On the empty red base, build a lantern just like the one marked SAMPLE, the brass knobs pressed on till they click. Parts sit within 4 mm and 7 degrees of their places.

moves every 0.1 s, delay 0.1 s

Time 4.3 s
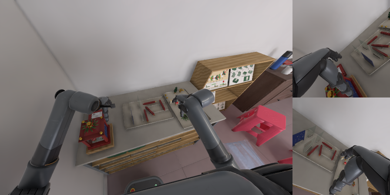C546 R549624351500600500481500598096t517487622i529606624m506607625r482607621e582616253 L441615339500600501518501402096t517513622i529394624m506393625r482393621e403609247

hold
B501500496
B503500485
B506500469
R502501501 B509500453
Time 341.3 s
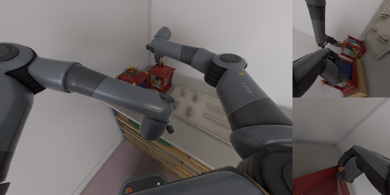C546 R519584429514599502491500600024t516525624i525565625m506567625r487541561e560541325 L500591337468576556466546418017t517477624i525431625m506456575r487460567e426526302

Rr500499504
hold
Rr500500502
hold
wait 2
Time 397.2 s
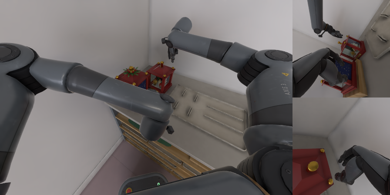C546 R544574419514599501498499600034t516521623i526572625m506571624r487540567e584535315 L500592337468576556466546418017t517477624i525431625m506456575r487460567e426527302

R551507477499505500500e534495472
R551506478500505500500i500499500
R550507478500505500500
R550507477499505500500
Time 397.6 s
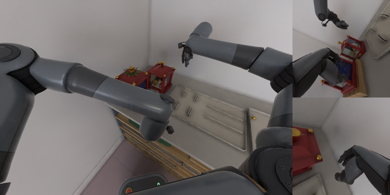C546 R566577409514599500506499600033t516522623i526572625m506571624r487540567e600534303 L500592337468576556466546418017t517477624i525431625m506456575r487460567e426527302

R549507476499506500500
R549507474500506500500
R548508473500506500500
R546508471499506500500
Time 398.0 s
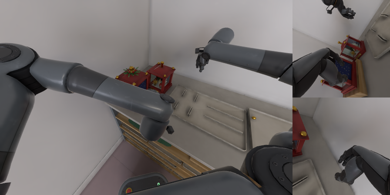C546 R588580399514599499514499599032t516522623i526571625m506571624r487540567e610532289 L500592337468576556466546418017t517477624i525431625m506456575r487460567e426527302

R544509469499507500500
R543509467500508500500
R542509465500508500500
R541510463500508500500
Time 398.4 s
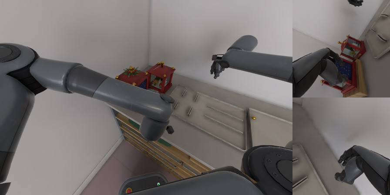C546 R608584385513599497524499597032t516522623i526571625m506571624r487540567e616528274 L500592337468576556466546418017t517477624i525431625m506456575r487460567e426527302

R539511462499508500500
R538511461499508500500
R537511461500508500500e499491468
R537510461500508500500
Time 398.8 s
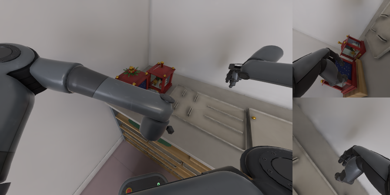C546 R626589369513599495536500593032t516522623i526571625m506571624r487540567e617522259 L500592337468576556466546418017t517477624i525431625m506456575r487460567e426527302

R538510461500509500500
R538510461499509500500
R537510461499508500500
R537513461500508500500
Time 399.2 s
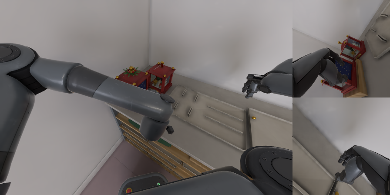C546 R642593351512599494548500588032t516522623i526571625m506571624r487540567e615518246 L500592337468576556466546418017t517477624i525431625m506456575r487460567e426527302

R537516462500509500500
R532525468500509500500
R525536475500508500500e503505502
R515538484500506500500
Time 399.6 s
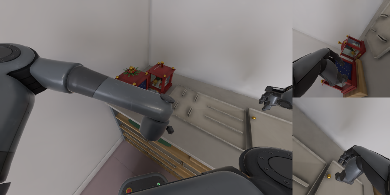C546 R658601336511599492559500581032t516522623i526571625m506571624r487540567e613515241 L500592337468576556466546418017t517477624i525431625m506456575r487460567e426527302

R506531493500503500500
R501519498
R500507500500501500500
R500500500
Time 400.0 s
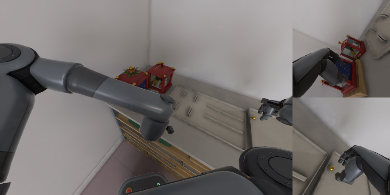C546 R661615331510599491563500578032t516522623i526571625m506571624r487540567e615518243 L500592337468576556466546418017t517477624i525431625m506456575r487460567e426527302

hold
hold
R496505503500500499500
R492510506
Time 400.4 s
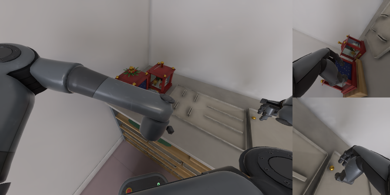C546 R662615331510599491564500577032t516522623i526571625m506571624r487540567e615518244 L500592337468576556466546418017t517477624i525431625m506456575r487460567e426527302

R491514506
R494514504t500502500i500498500m500498500
R497512502t501502500m500499500
R499509500t501506499i500497499m500497499r500500497
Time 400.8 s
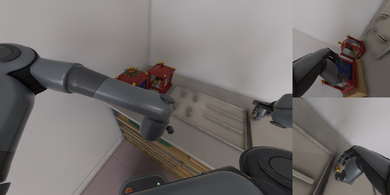C546 R659620333511599491563500577032t516522623i526571625m506571624r487540567e616520247 L500592337468576556466546418017t517477624i525431625m506456575r487460567e426527302

R499505500t500499500i500499500m500499500r500501500
Rt500503500i500498500m500498500r500500499
Rt500505500i500497500m500497500r500501498
Rt500504500i500498500m500498500r500500497
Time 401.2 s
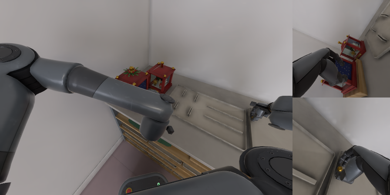C546 R658622334511599492564499577027t517525623i525568624m506568624r487541566e617521248 L500592337468576556466546418017t517477624i525431625m506456575r487460567e426527302

R500502499t500505499i500496499m500497499r500500497
Rt500504499i500496499m500497499r500500497
Rt500504499r500500497
Ri500497500m500498500
